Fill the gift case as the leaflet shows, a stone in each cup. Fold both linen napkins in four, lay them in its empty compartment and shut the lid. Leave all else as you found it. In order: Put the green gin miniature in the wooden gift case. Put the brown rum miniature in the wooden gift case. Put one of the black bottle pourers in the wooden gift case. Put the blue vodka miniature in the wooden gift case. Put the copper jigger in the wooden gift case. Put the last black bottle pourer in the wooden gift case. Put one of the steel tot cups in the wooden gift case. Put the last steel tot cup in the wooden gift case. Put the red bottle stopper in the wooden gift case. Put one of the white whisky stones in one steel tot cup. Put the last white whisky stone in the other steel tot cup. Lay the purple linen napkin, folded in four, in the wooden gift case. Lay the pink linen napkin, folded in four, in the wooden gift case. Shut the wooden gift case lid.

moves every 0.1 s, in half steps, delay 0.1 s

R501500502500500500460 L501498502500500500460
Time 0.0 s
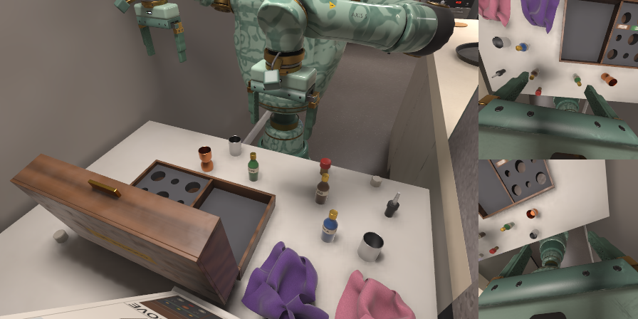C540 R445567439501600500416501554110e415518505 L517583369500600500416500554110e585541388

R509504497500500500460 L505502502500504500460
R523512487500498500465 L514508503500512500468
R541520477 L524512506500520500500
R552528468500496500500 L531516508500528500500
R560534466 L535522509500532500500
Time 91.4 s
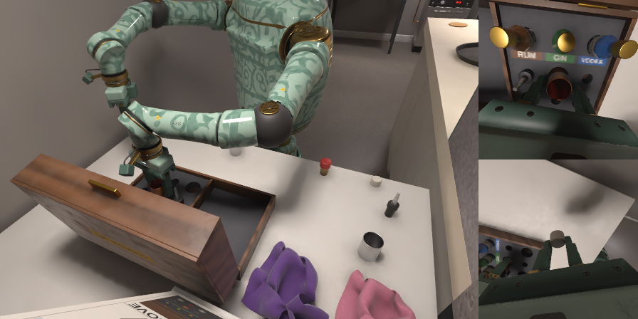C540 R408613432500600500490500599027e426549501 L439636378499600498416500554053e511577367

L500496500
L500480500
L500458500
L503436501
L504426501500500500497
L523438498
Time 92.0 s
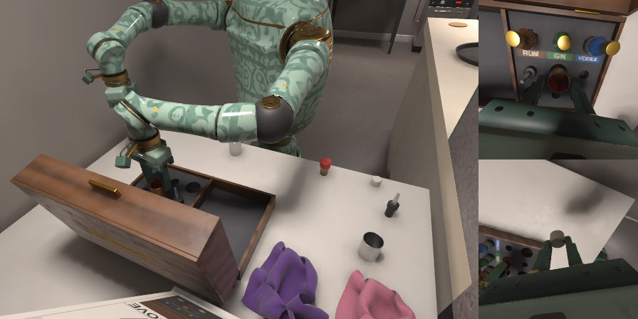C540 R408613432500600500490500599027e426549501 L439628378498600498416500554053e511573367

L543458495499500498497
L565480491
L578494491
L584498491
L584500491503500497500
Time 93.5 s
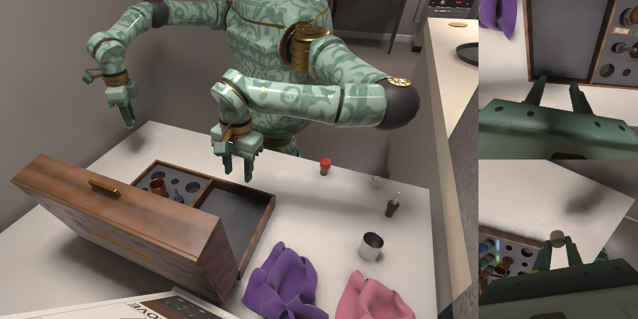C540 R408613432500600500490500599027e426549501 L495617371499600499416500554047e566565362

L519500500502500499500
hold
hold
hold
hold
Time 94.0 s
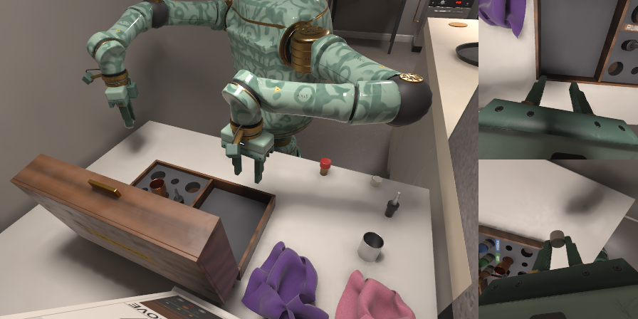C540 R408613432500600500490500599027e426549501 L499617370500600500416500554047e571565363

hold
R500500500 L500500500
Re504498499 L500502500e500490500
Re508494497 Le500482500
Re509490497 Le501476502
R501502502e509490497 Le498472501
Re511488496 Le498468501
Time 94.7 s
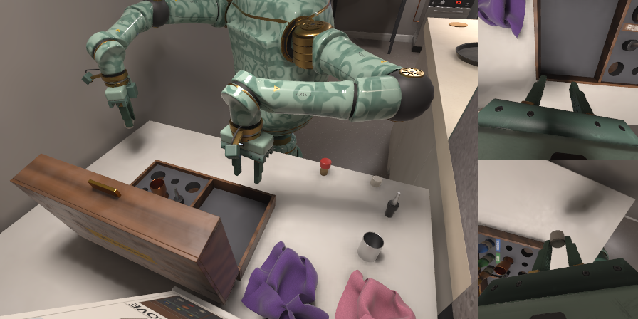C540 R408613432500600500490500599027e427548501 L499618370500600500416500554047e571561363

Re513488495 Le498470501
R502498499e515488495 Le498470501
Re515488495 Le496468501
R500498500e515488495 L501498502e496470501
Re513490495 Le496476501
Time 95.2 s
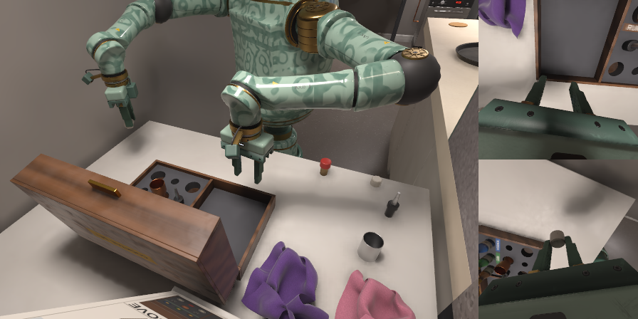C540 R408613432500600500490499599027e431545499 L499618370500600500416500554047e570553364

R500498500e509492497 Le498480501
R500496500e506494498 L500496500e498486501
Re504496501
hold
hold
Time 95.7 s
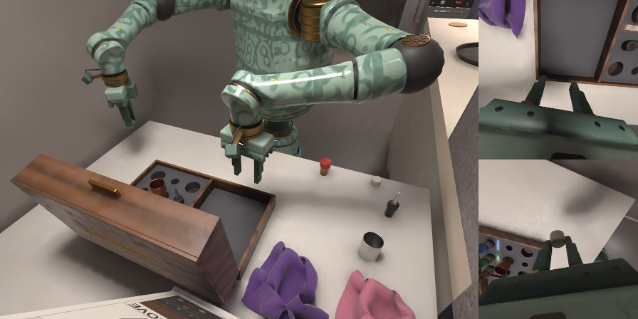C540 R408613432500600500490499599027e433543498 L499617370500600500416500554047e569548364

hold
hold
L522498496500498500500
L545498490500496500500
L567500484500494500500
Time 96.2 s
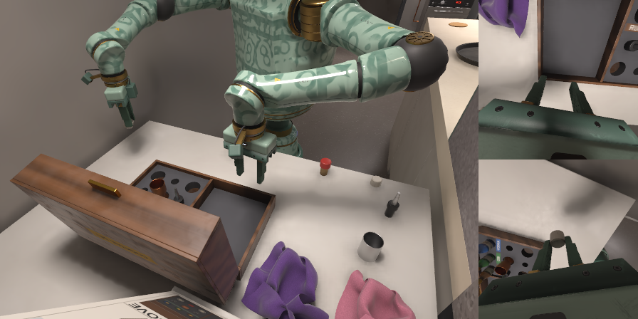C540 R408613432500600500490500599027e433543498 L502617370500600500415500553047e571548364

L582500479500494500500
L588500479500492500500
L588498479500492500500
L588498479500494500500
L588500479499494498500
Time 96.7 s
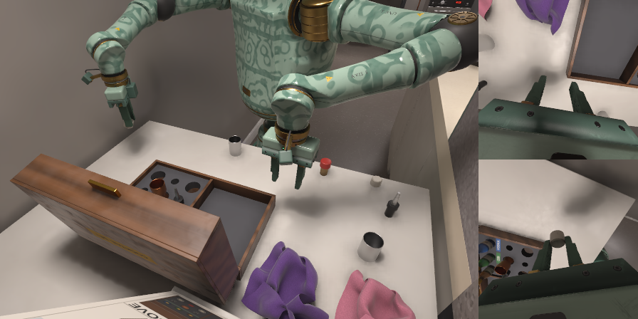C540 R408613432500600500490500599027e433543498 L524617364499600500412500548047e591543373

L588500479499492498500
L588500479500492500500
L588500479500492500500
L588500479500492500500
L588500485500492500500e541494553
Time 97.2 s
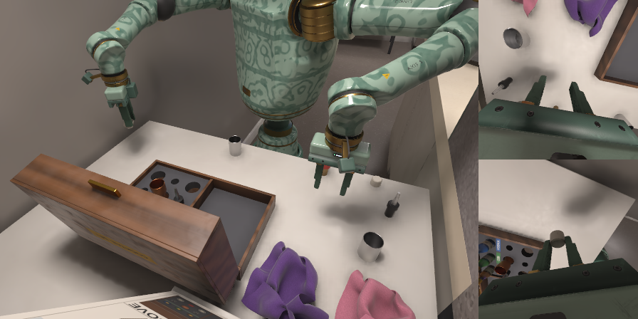C540 R408613432500600500490500599027e433543498 L548617358500600500409500541047e607538387

L588502490499492498500e539498554
L588506502499490498500e536496557
L587510511500486500500e532496559
L586512516500486500500e531498561
L586514520499486498500e525500559
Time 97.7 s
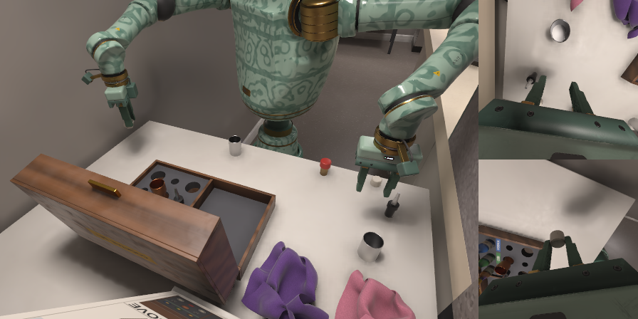C540 R408613432500600500490499599027e433543498 L572619357500600500405500532047e618536403

L577512519499488498500e522502554
L564508517500490500500e516502545
L549506512500492500500
L535506509502494499500
L517502505502496499500e499490504
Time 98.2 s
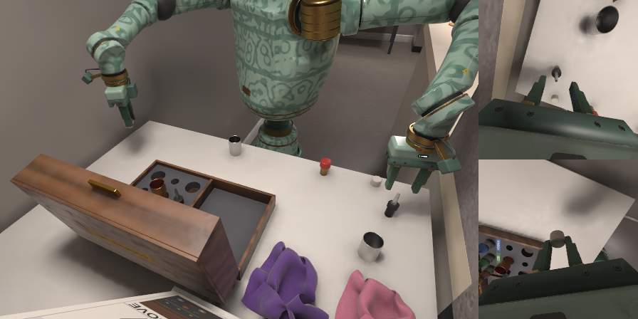C540 R408613432499600500490500599027e434543498 L590622361500600499403500523047e624536417

L505500502e497490497
hold
hold
L497522503e499498492
L494546506497502499500e494498479
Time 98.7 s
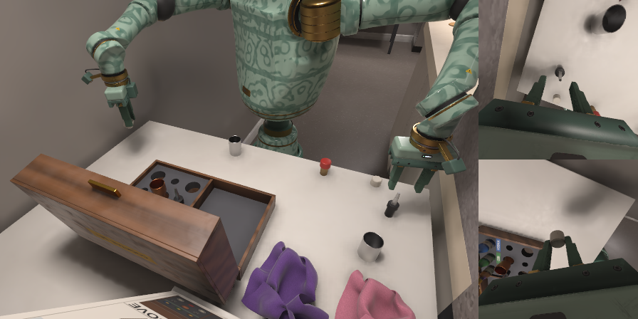C540 R408613432500600500490500599027e433543498 L591623362500600500402500522047e624535417

L496554506e489498470
L499554503500500500500e488502468
L501554502
L500550500
L500528500
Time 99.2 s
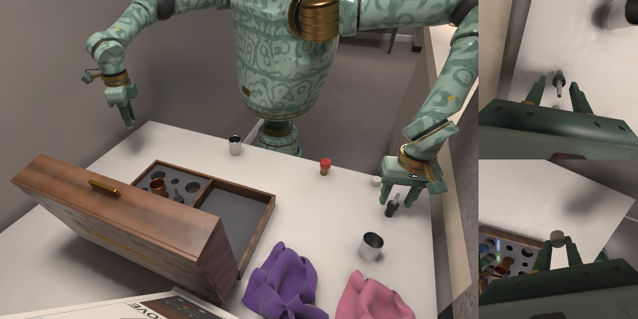C540 R408613432499600500490500599027e433543498 L591638363501600500402501522047e621536410

hold
hold
hold
L500500500500500500497
L500500500500500500497
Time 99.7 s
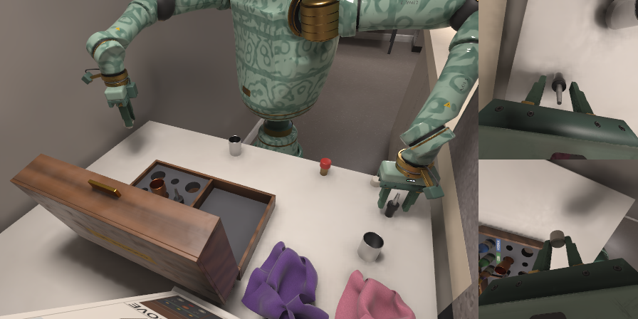C540 R408613432500600500490500599027e433543498 L591640363500600500403501522046e621538408

L500500500500500500497
L501498502
L501498502500500500497
hold
L500500500500500500497
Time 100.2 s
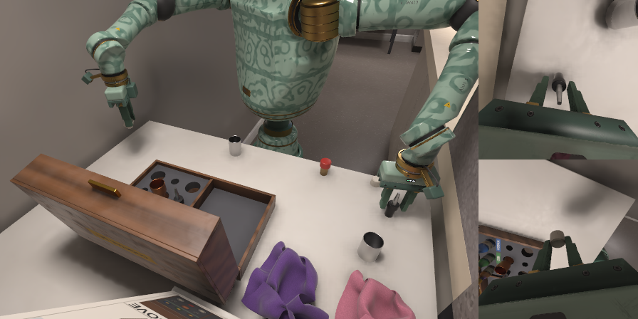C540 R408613432500600500490500599027e433543498 L591640363501600500403501522037e621538408

hold
L500500500500500500497
hold
L501498502500500500497
hold
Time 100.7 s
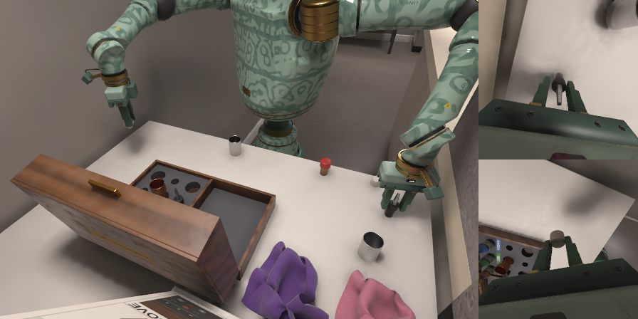C540 R408613432500600500490500599027e433543498 L591641363501600500403501522028e621538408

L500498500498500501497
L500500500
L501500502500500500497
hold
L500500500500500500497
L500500500500500500497
L500500500500500500497
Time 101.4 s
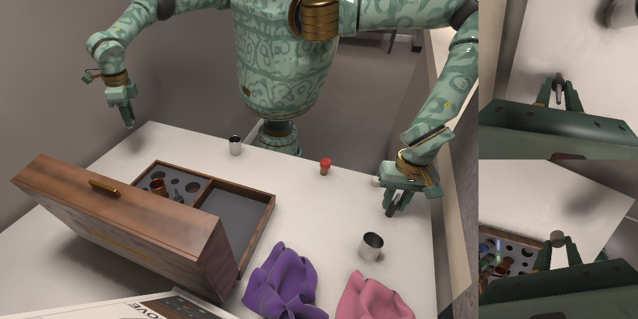C540 R408613432500600500490500599027e433543498 L591640363500600499403501522025e621538408

L500500500500500500497
L500500500500500500497
L500496500500500500497
L498476501500500500497
L496454501500500500497e504476516
L489436504501500502497e502468518
L476428504501500502497e498462513
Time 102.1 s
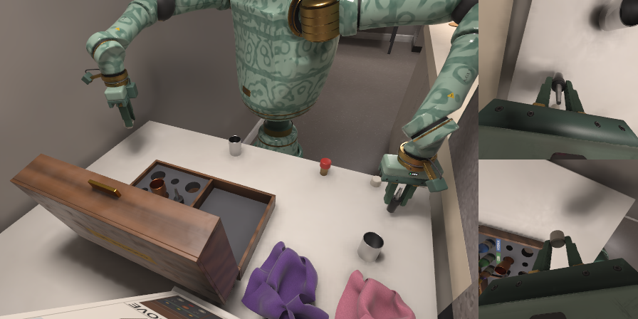C540 R408613432500600501490499599027e433543498 L590634363500600499402501522025e621535410

L453444506502506499497e494470496
L431466508502512499497e487484475
L414480508500514500497e481492460
L406486511500514500497e475500447
L404488511500516500500e473506444
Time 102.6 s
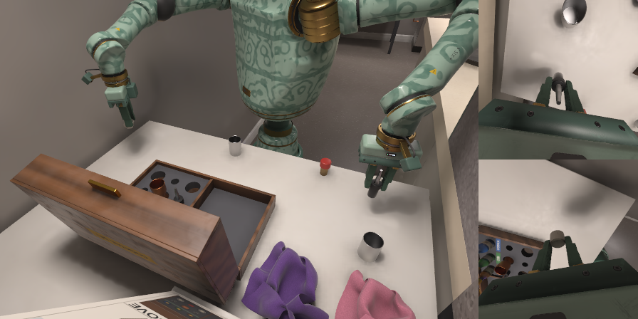C540 R408613432499600501490499599027e433543498 L573622365501600500405501530025e618529407

L404490511501516502500e468510441
L402490512501514502497e460514436
L404490511500514500497e455518435
L405490513500516500500e451524435
L406492517501516502497e448526438
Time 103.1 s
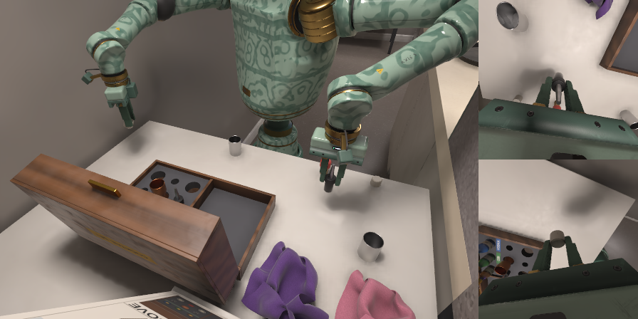C540 R408613432499600500490499599027e433543498 L546620367501600500410501543025e608532390

L408494521501516502497e442530440
L407496525500516500497
L407496525498516501497
L408498527499516503500
L408498529501518502497
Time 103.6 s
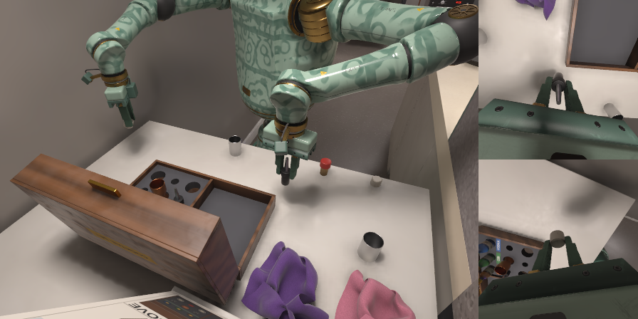C540 R408613432499600500490499599027e434543498 L520619374500600500418501557025e591540373

L408496529500518500497
L406496528500518500497
L406496528500516500500
L406496530501516502497
L408496529499518503500
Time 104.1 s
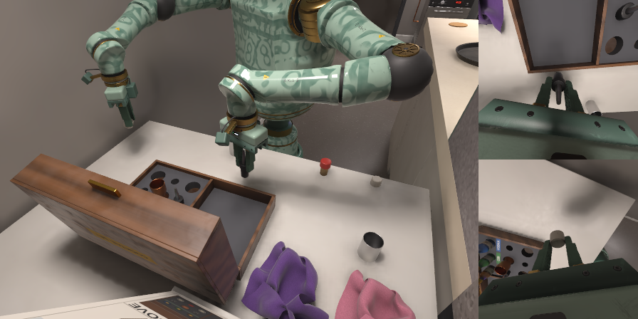C540 R408613432499600500490499599027e434543498 L495618381501600500428500569025e566551363

L408498529498518501497
L410498528498516501497
L408498529501516502497e405510507
L408496527501518502497
L406496523499518503497
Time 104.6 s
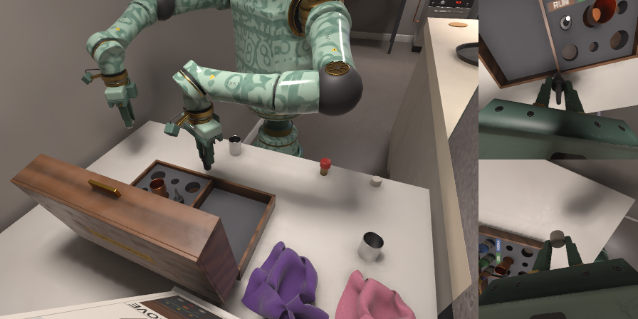C540 R408613432499600501490499599027e433543498 L470618389501600500440500580025e539558363

L406498521499518503497
L405500513500518500497
L406502504500518500497
L406504500499518503497
L409506495499518503497
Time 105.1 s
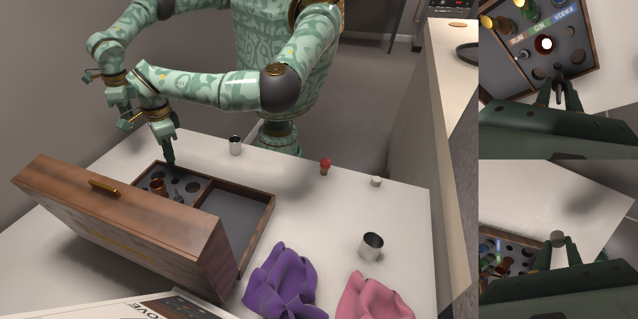C540 R408613432499600500490499599027e433543498 L443618393501600500455500589025e514560371

L419514476499512503497
L432522459499506503497
L454534455499502503497
L473544465499500503497
L488542479499500503497
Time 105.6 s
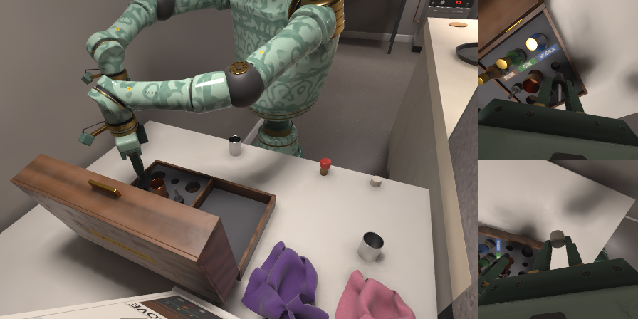C540 R408613432500600500490500599027e433543498 L425625386501600501462500592025e497563384

L496534489499500503497
L500520494499500503497
hold
L501498497498500501497
L502498499500500500497
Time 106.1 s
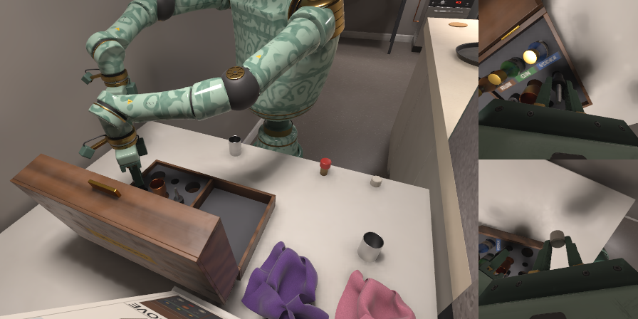C540 R408613432500600500490500599027e433543498 L424631384500600500462500593025e495566387

L502498499500500500497
L506502498500500500497
L509504497
L508506497500500500497
L504508499500500500497
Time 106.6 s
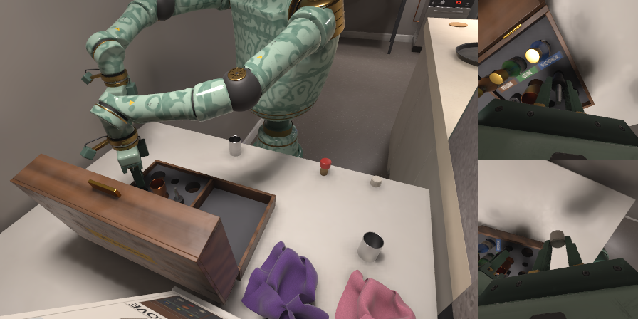C540 R408613432500600500490500599027e433543498 L425632383500600500462500593025e496567386

L501510502500500500497
L501508502500500500497
L500508500
L500510500500500500497
L501510502
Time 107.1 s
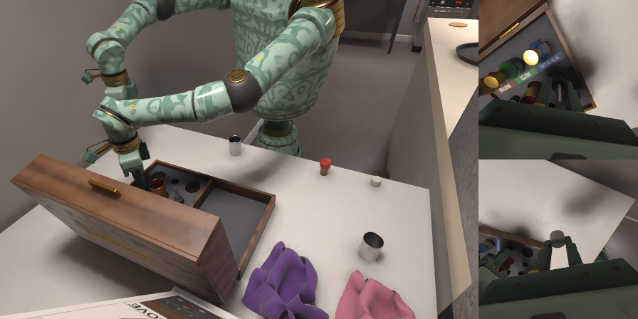C540 R408613432500600500490500599027e433543498 L425634383500600500462500593025e496568387

L501508502498500501497
L500508500498500501497
L500508500501500502497
L500508500501500502497
L502510499500500500497
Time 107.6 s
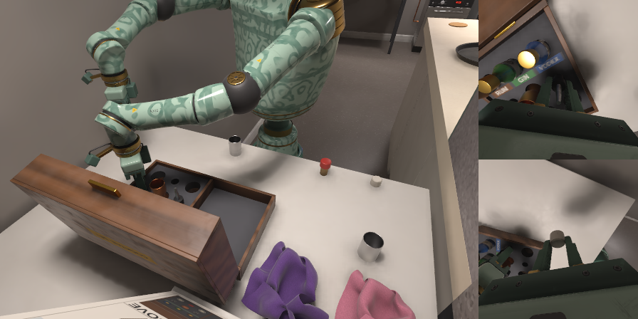C540 R408613432500600500490500599027e433543498 L425637383500600500462500593025e496569388

L502510499500500500497
L500510500
L500508500500500500497
L502508499500500500497
L502508499500500500497
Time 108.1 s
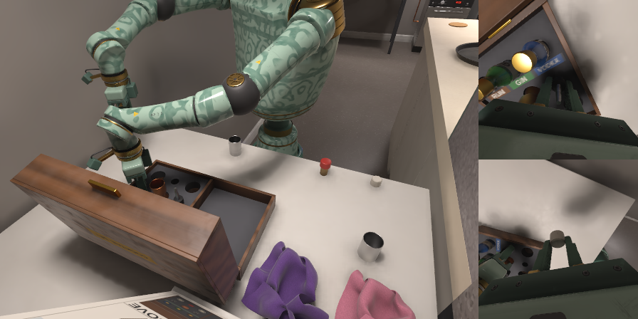C540 R408613432500600500490500599027e433543498 L425640383500600500462500593025e496570389

L500498500
L500498500500500500497
L500500500500500500497
L502498499500500500497
L502498499500500500497
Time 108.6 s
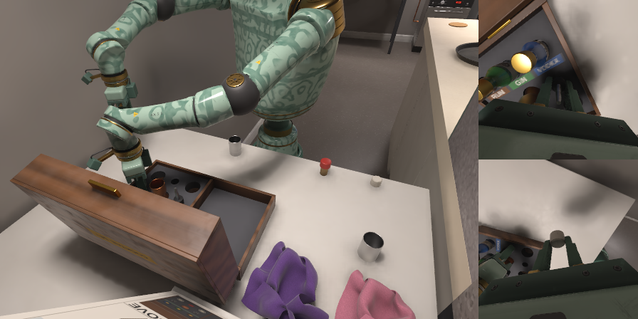C540 R408613432500600500490500599027e433543498 L425640383500600500462500593025e495571389

L500500500500500500497
L500500500500500500511
hold
hold
hold
hold
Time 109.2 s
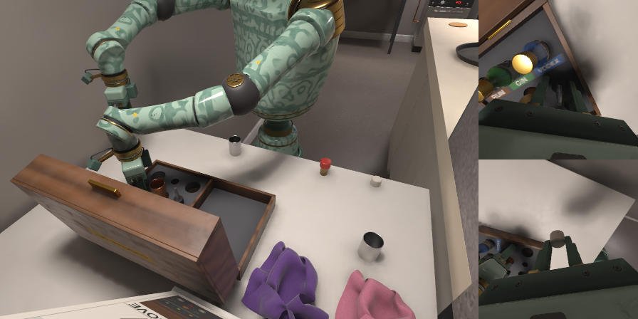C540 R408613432500600500490500599027e433543498 L425640383500600500462500593036e495571389

hold
L503478501
L503454501
L502434499
L503422503500500500524
L517432513
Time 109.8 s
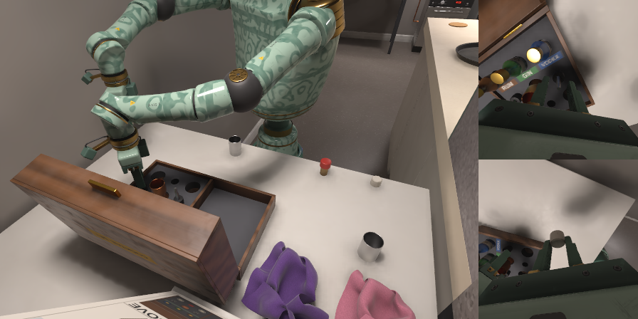C540 R408613432500600500490500599027e433543498 L425629383500600500462500593037e497567386

L534452528
L551472541499498498500
L563486552
L567494557
L570496558
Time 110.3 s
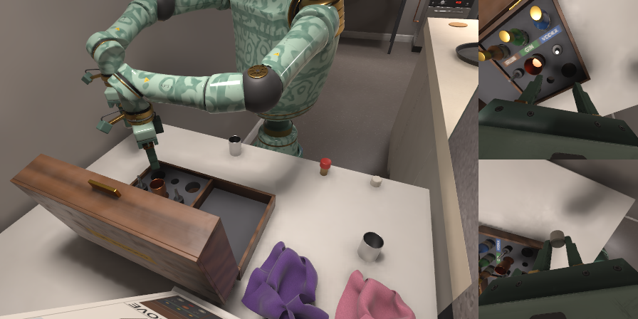C540 R408613432500600500490500599027e433543498 L437619393499600499462500592060e506562377

L570498558
L569502556
L571508555
L570512553
L572514553
